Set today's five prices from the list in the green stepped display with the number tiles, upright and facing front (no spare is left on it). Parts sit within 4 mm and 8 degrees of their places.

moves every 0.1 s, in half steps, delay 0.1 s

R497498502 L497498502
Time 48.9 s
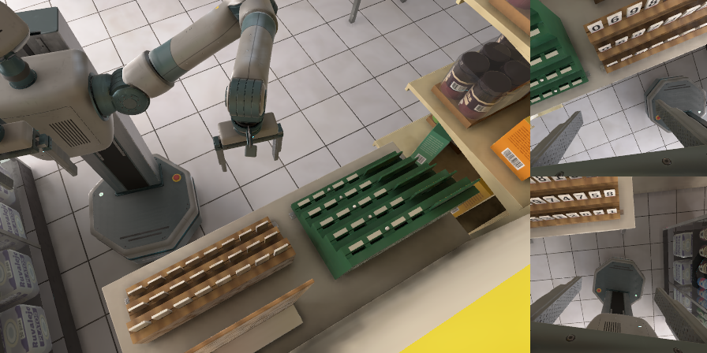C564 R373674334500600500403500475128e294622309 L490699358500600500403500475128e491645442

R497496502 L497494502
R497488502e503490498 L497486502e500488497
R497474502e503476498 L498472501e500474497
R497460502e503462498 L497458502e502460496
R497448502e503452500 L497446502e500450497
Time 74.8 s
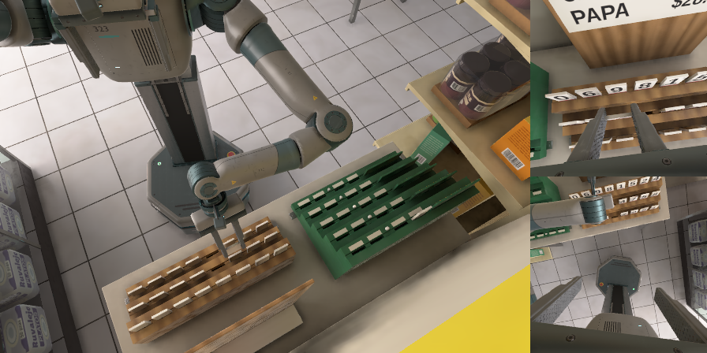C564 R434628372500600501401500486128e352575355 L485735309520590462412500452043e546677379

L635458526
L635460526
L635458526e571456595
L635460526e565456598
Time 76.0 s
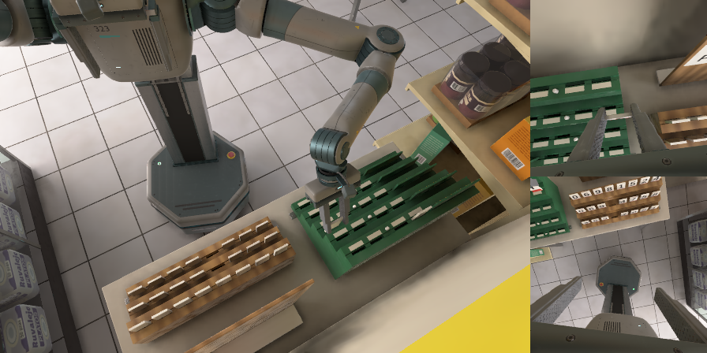C564 R434628372500600501401500486128e352575355 L554716321520590462412499452043e574658426

L633458524
L635458523
L634462521
L627476511e503488519
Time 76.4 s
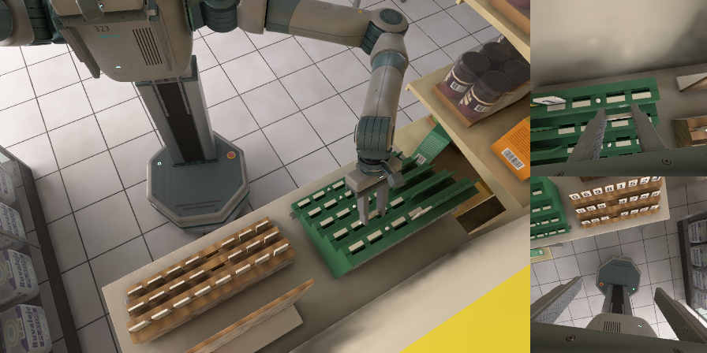C564 R434628372500600500401500486128e352575355 L577709325520590462412499452043e576655435

L613496499e500494497
L584518488e498502483
L555532482
L526536484
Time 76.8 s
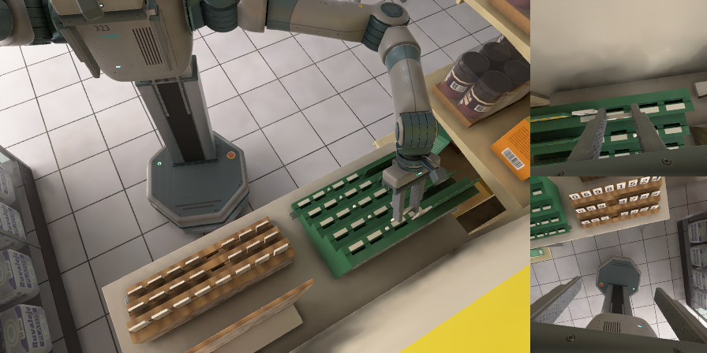C564 R434628372500600500401500486128e352575355 L595710324520590462412499452043e576655434

L512530489
L503522497
L500514500
L499508501
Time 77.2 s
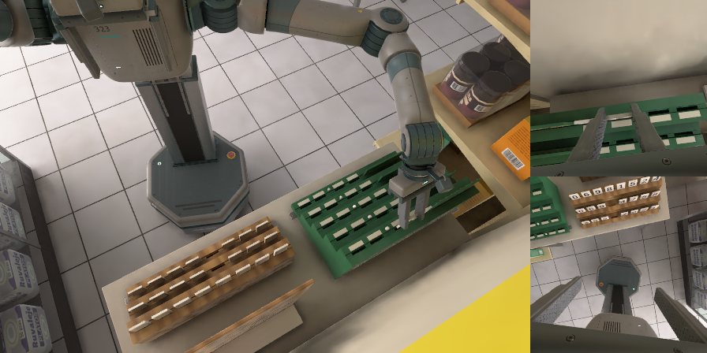C564 R434628372500600501401500486128e352575355 L598715322521590462412500452043e576656433

hold
hold
hold
hold
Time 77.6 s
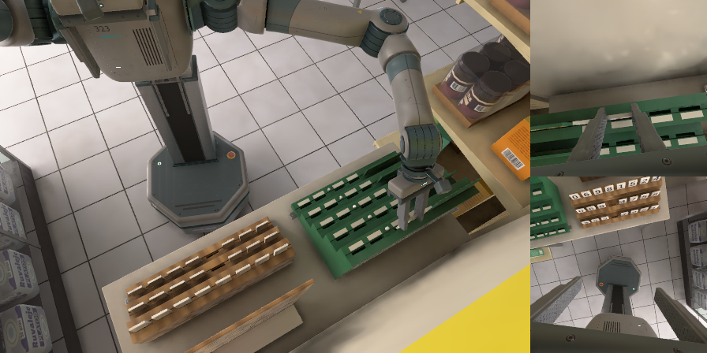C564 R434628372500600501401500486128e352575355 L598716322521590462412500452043e576656433

hold
hold
L497496503
L496496504
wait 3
L496500501
L497506500
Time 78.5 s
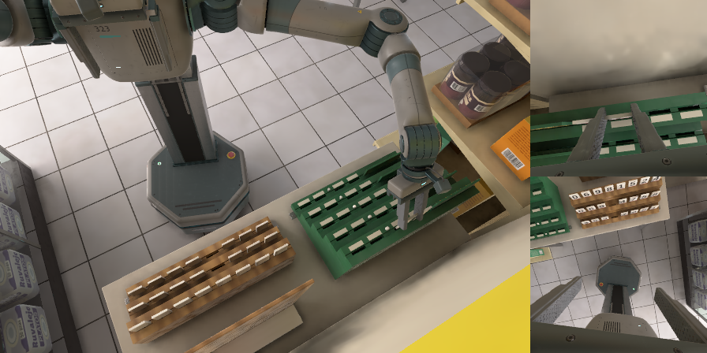C564 R434628372500600501401500486128e352575355 L598716322521590462412500452043e576656433

L497510500
L499514501
L497516503
L497518503
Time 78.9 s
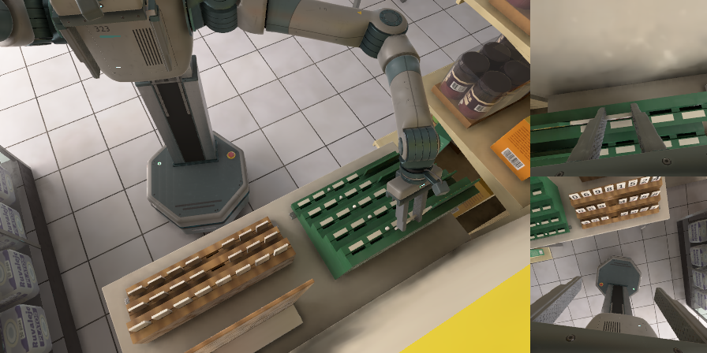C564 R434628372500600501401500486128e352575355 L598719322521590462412500452043e576657433

L497516503
L497514503
hold
hold
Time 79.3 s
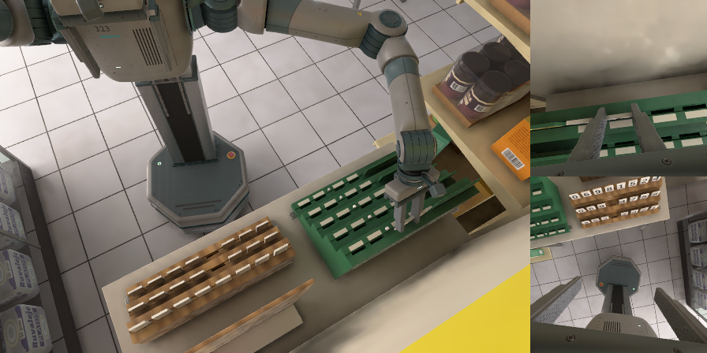C564 R434628372500600501401500486128e352575355 L598722322521590462412500452043e576658433

hold
L499498501500500500510
L499498501500500500508
hold
hold
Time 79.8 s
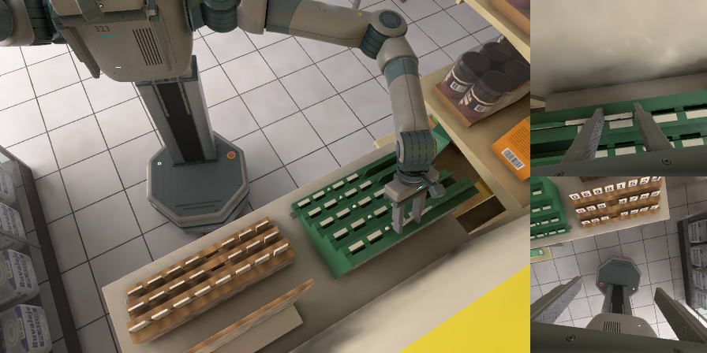C564 R434628372500600500401500486128e352575355 L598722322521590462412500452051e576658433

L497494503
L496484504
L494470508
L487448515
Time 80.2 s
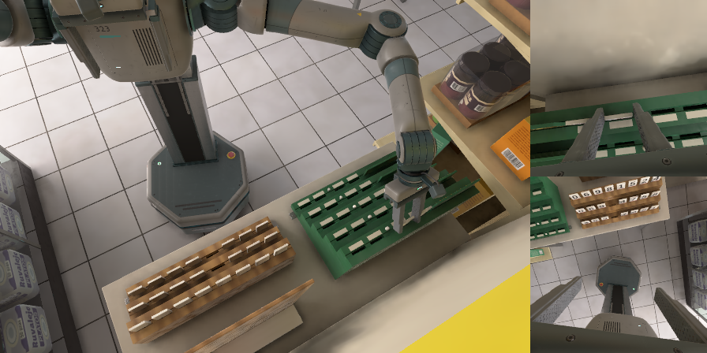C564 R434628372500600501401500486128e352575355 L598721322521590462412500452051e576657433

L478436523
L455444528
L431468531
L407502529
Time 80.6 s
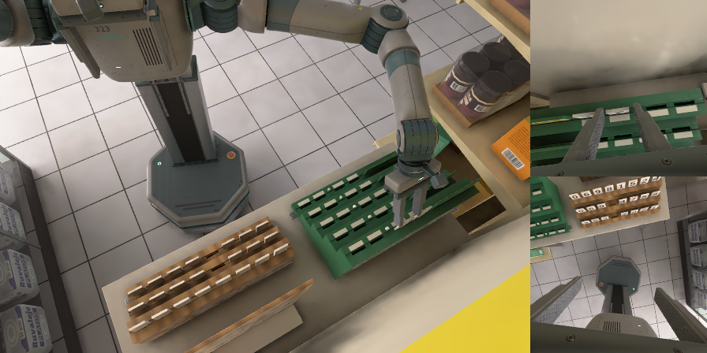C564 R434628372500600501401500486128e352575355 L593712326521590461412500452051e576655437

L390532525
L380552520
L376560519
L373560519e497512479
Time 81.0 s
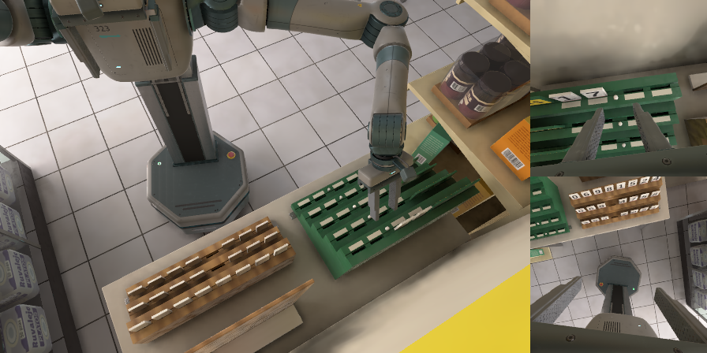C564 R434628372500600501401500486128e352575355 L576718329522590462413500451051e576656439

L373560519e494518470
L373560519e493520463
L373560519e490532457
L375562517e487538447
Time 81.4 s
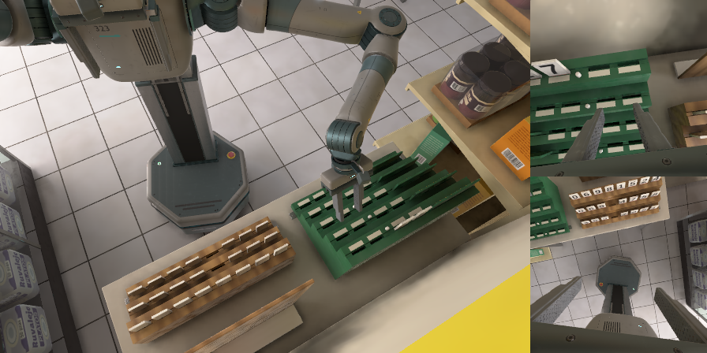C564 R434628372500600500401500486128e352575355 L555728332522590462413500451051e576660434

L375562517
L375562517
L375560517
L376560519
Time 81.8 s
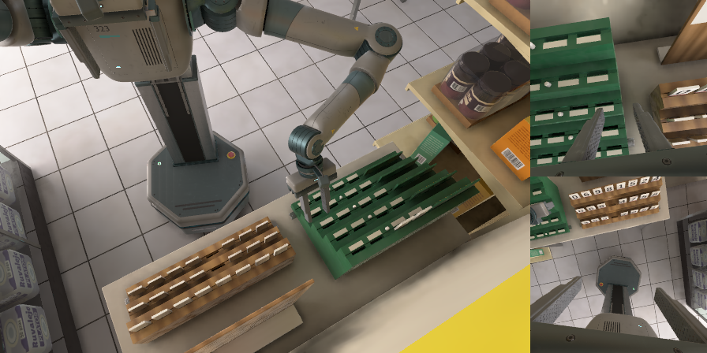C564 R434628372500600501401500486128e352575355 L534739335521590462413500451051e573668424

L375560517
L375562517
L376562516e451568420
L391562511
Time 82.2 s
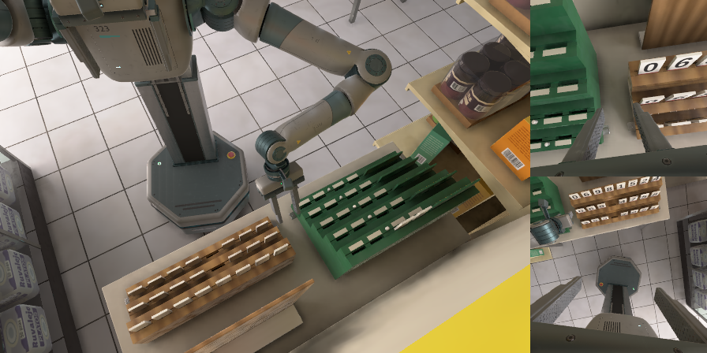C564 R434628372500600500401500486128e352575355 L514750337521590462413500452051e566679411

L408560506
L435552500
L459542497
L480524496
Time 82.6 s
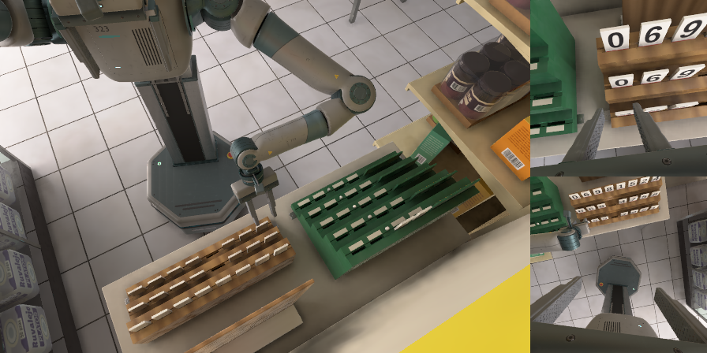C564 R434628372500600501401500486128e352575355 L499760338521590462413500452051e558688403

L492512500
hold
hold
hold
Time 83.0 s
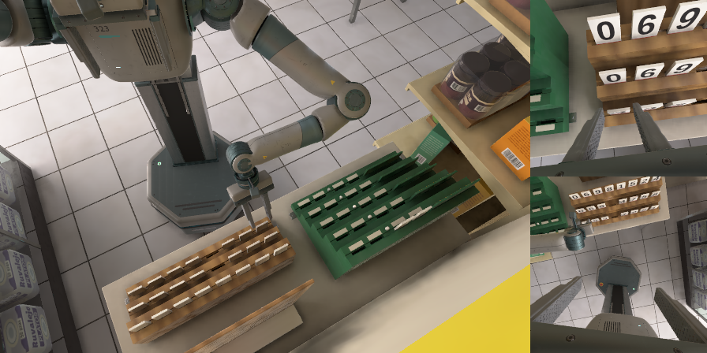C564 R434628372500600500401500486128e352575355 L498762337521590462412500452051e558689402

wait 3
L499498501
hold
hold
L502516496
L505534490
L506546489
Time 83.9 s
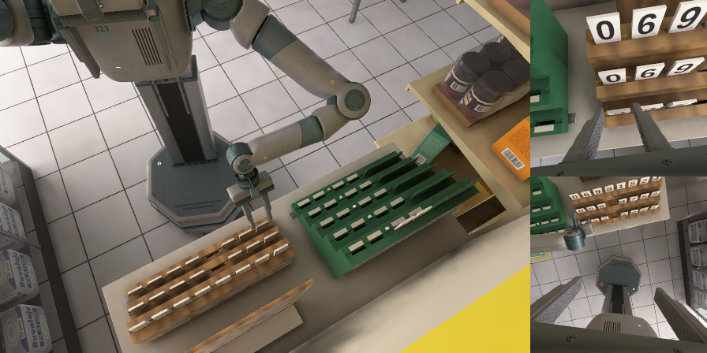C564 R434628372500600500401500486128e352575355 L498765336521590462412500452051e557690403

L506546489
L503534492
L502522496
hold
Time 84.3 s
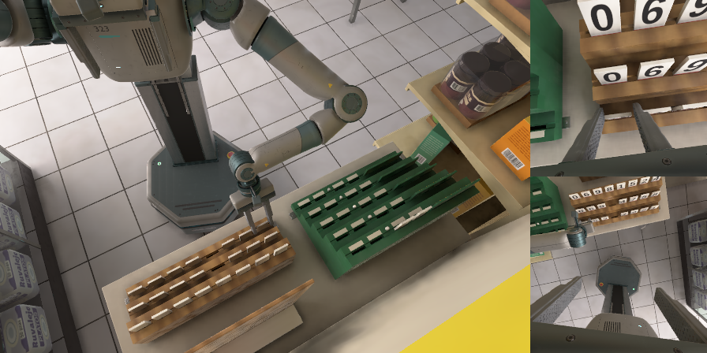C564 R434628372500600501401500486128e352575355 L499771335521590462412500452051e556693403

hold
L499498501
L499498501500500500484
hold
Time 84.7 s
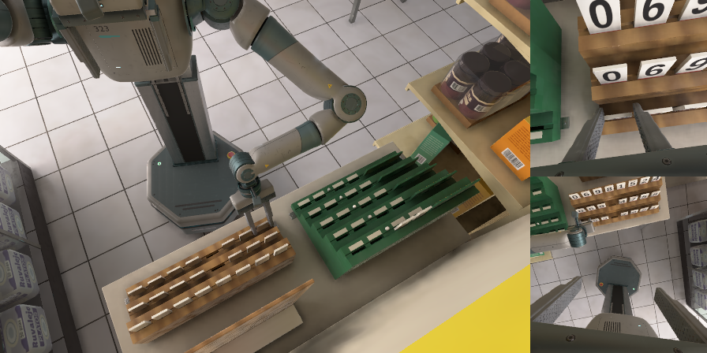C564 R434628372500600500401500486128e352575355 L499772335521590462412500452043e556694403

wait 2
L499496501500500500490
L499490501
L499480501
L499470501e505482493
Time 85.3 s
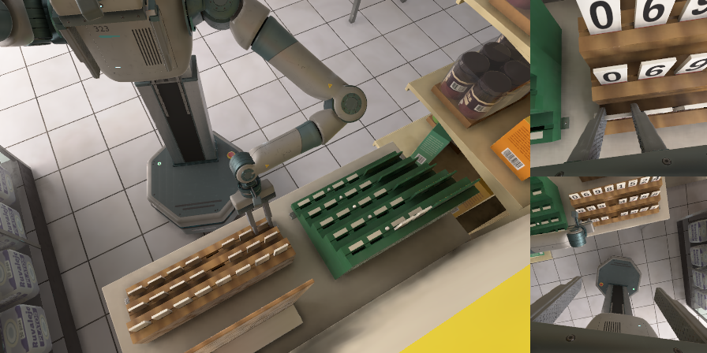C564 R434628372500600501401500486128e352575355 L499770335521590462412500452043e556693403

L497458503
L497442508
L498424515
L509412522
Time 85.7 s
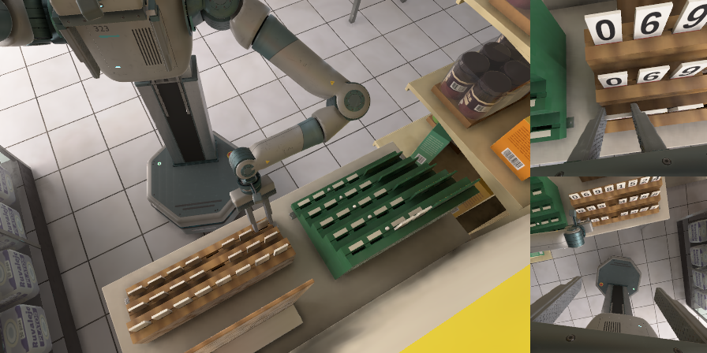C564 R434628372500600501401500486128e352575355 L499762336521590462412499452043e558689403

L529406520
L558408507e542430534
L584414491
L603420479
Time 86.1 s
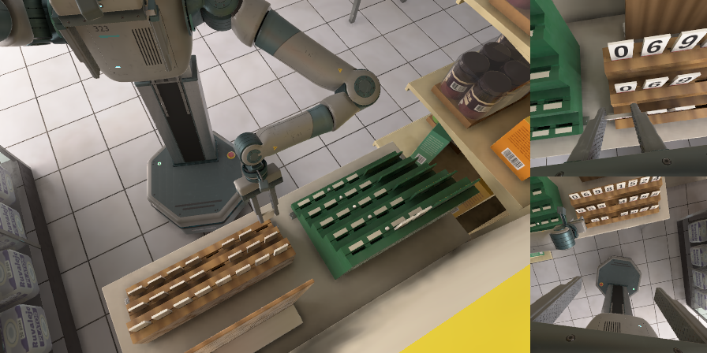C564 R434628372500600501401500486128e352575355 L507747337521590462412500452043e565678408

L610424472
L613426469
L612424468
L612424468
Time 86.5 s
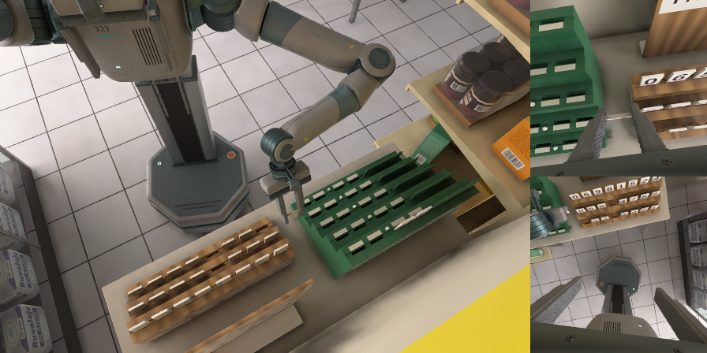C564 R434628372500600501401500486128e352575355 L527735332520590462412500452043e571668418

L612426468499500499500
L613426469
L613426469
L613424469e509462522
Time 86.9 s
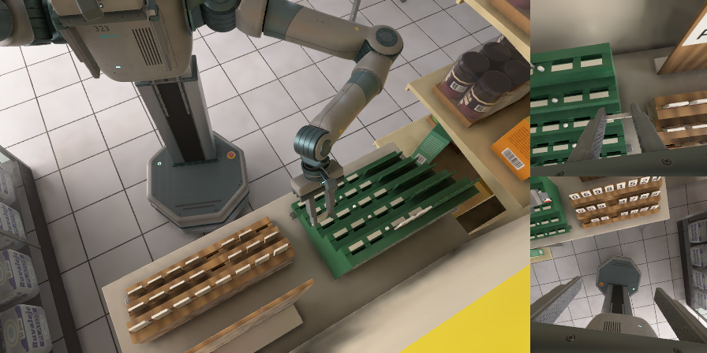C564 R434628372500600500401500486128e352575355 L546723326521590462412500452043e574661426

L610426469e505468512
L612426468
L610432466
L604452462
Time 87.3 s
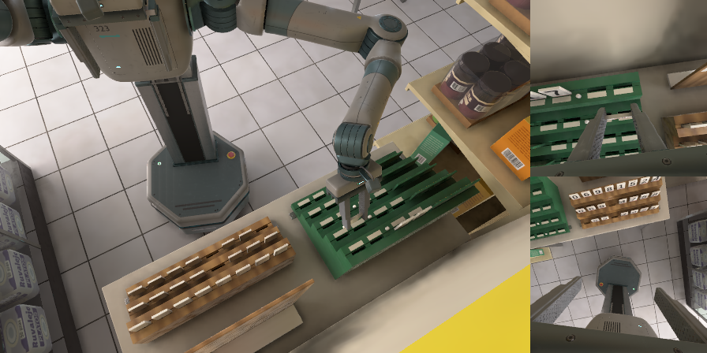C564 R434628372500600500401500486128e352575355 L565712320520590462412499452043e575656428

L591478457
L565506459
L542524466
L521530478
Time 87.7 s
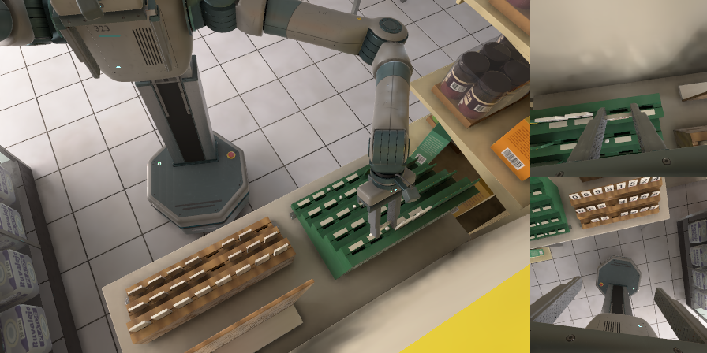C564 R434628372500600500401500486128e352575355 L578711313520590462412499452043e574657424

L507528490
L500520497
L497514500
hold
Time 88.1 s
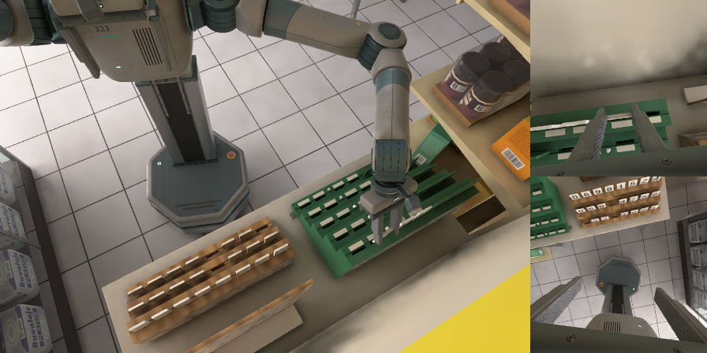C564 R434628372500600500401500486128e352575355 L579715312521590462412500452043e573658423

hold
L499498501
hold
hold
L497502503
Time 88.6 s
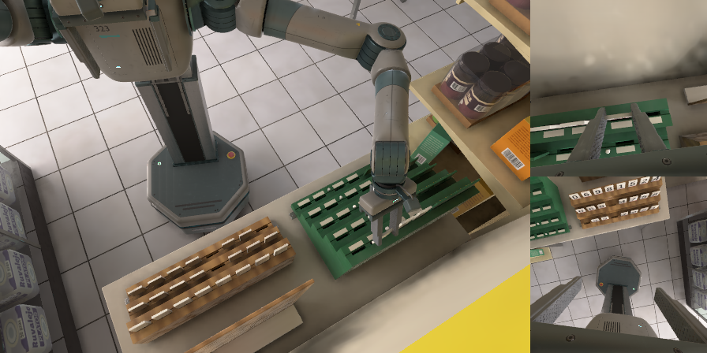C564 R434628372500600501401500486128e352575355 L580716312521590462412500452043e573659422

L496508504
L496514504
L497516503
L497516503
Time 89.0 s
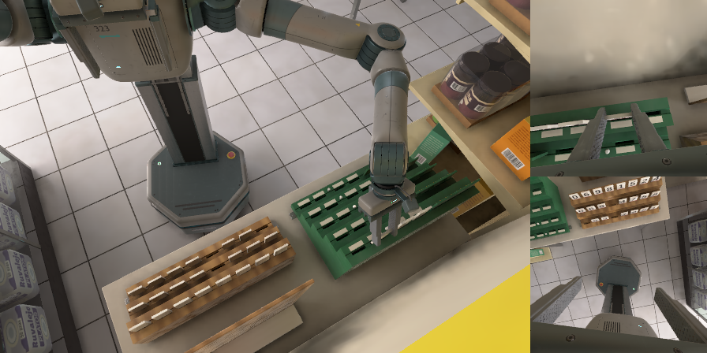C564 R434628372500600500401500486128e352575355 L579718312521590462412500452043e573659423

L497518503
L497516503
L497514503
L497508503
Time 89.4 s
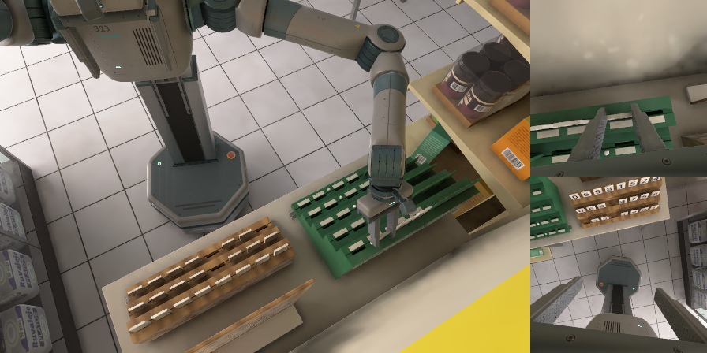C564 R434628372500600501401500486128e352575355 L579721312521590462412500452043e573660423

hold
hold
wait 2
L499498501500500500510
L499498501500500500508
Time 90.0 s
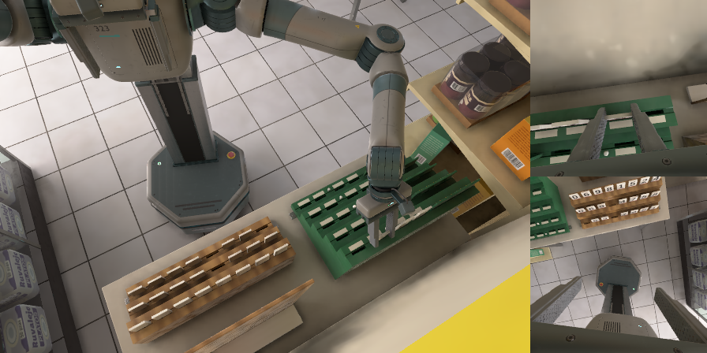C564 R434628372500600500401500486128e352575355 L579722312521590462412500452043e573660423

hold
hold
L496490504
L494480505
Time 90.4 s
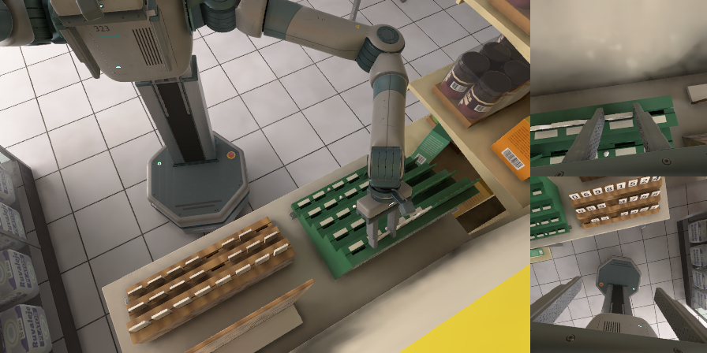C564 R434628372500600501401500486128e352575355 L580722312521590462412500452051e573660423

L491460511
L485440516
L471436521
L449448525e503480503
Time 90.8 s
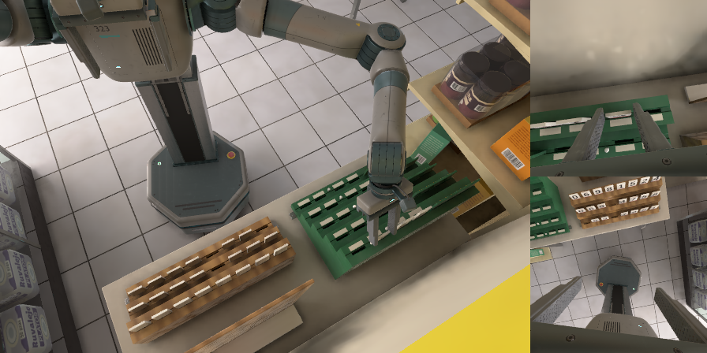C564 R434628372500600501401500486128e352575355 L578716314521590461412500452051e574658425

L423474519
L399504511
L384526504
L377540499
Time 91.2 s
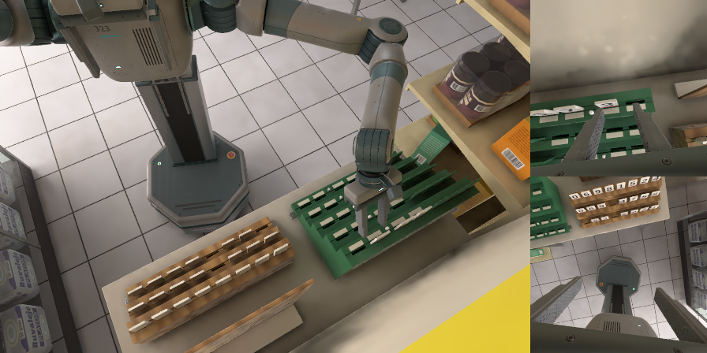C564 R434628372500600500401500486128e352575355 L565712316521590461412500452051e574658423

L376544498
L376544498
L376544498e476526438
L376544498
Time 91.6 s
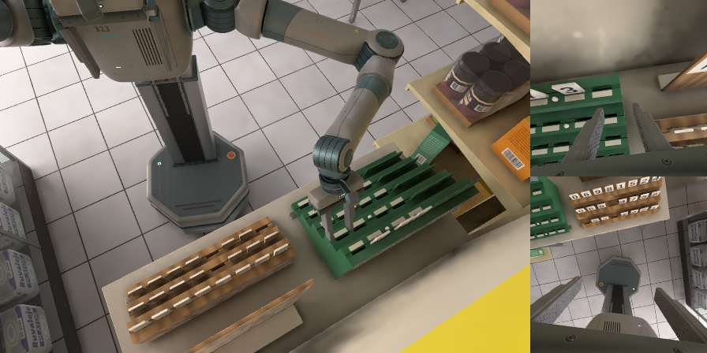C564 R434628372500600501401500486128e352575355 L545720315521590462412500452051e571662415

L376546498
L376546498
L384548495
L400548491
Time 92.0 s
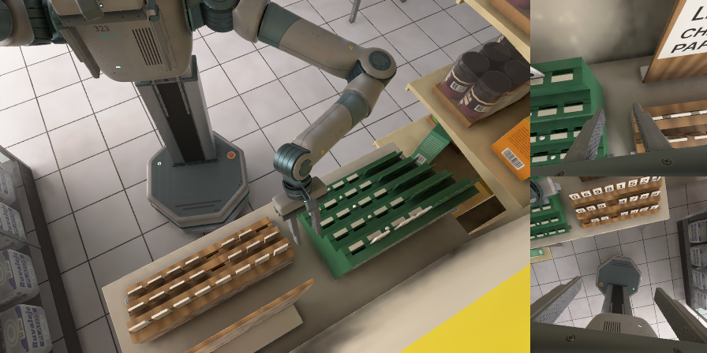C564 R434628372500600500401500486128e352575355 L525728315521590462412500452051e565668403

L424546488
L451540488
L472528490
hold
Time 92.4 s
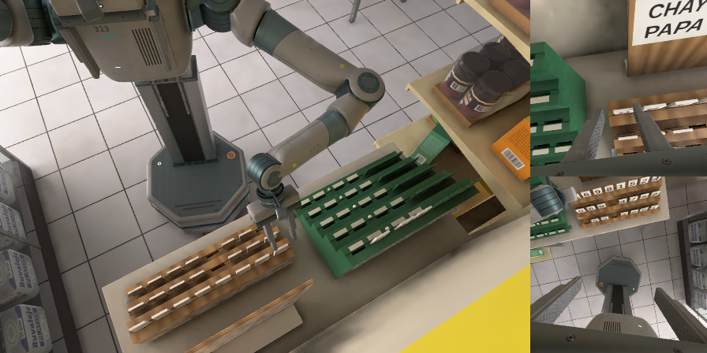C564 R434628372500600501401500486128e352575355 L513736312521590462412500452051e560674396

hold
hold
hold
L500516497e496502496
L502534490
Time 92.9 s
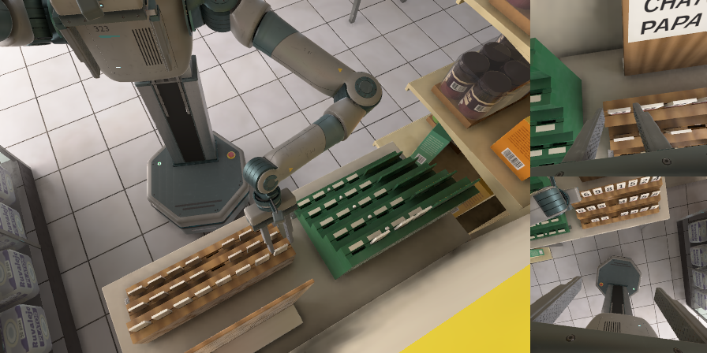C564 R434628372500600500401500486128e352575355 L512737312521590462412500452051e559675396

L505546487
L505544487
L503534492
L502520496
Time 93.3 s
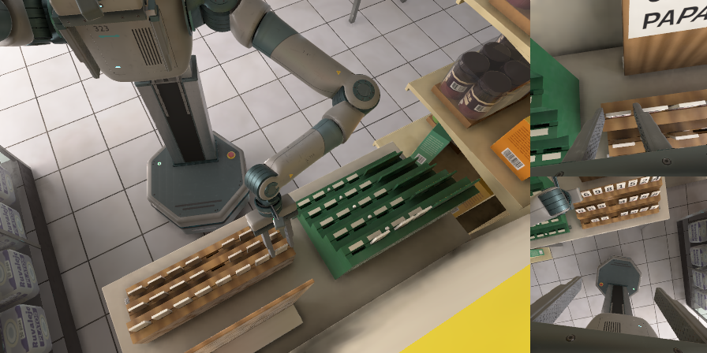C564 R434628372500600501401500486128e352575355 L513745310521590462412500452051e558677395

L499508499
hold
hold
L497498503500500500484
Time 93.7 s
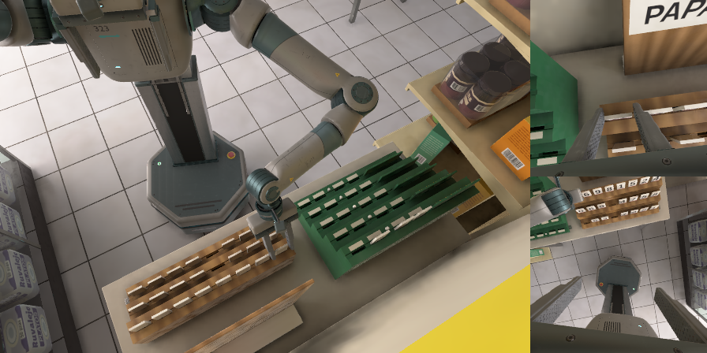C564 R434628372500600500401500486128e352575355 L513747309521590462412500452051e558678396

hold
hold
hold
L499496501500500500490
L499490501500500500490
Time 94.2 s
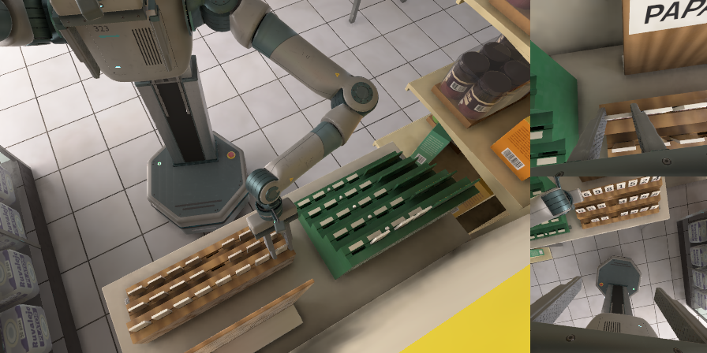C564 R434628372500600501401500486128e352575355 L513747309521590462412500452043e558678396

L499482501
L497470503
L497458503
L497440508
